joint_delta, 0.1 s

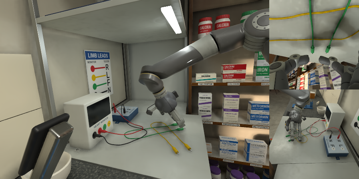R joints 1 37 48 92 -83 109 32, 551 175 45, 2 -51 -86, 99 -13 9, 25, tips 0 -25 158, 30 124 157, 0 23 160, -30 125 157. Torso joints 641. Base. Camera -29 563 352, 94 -29 -19, -30 -95 -6

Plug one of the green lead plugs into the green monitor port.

R509516510512491486522499i500500500m500500500r500500500 B500500500
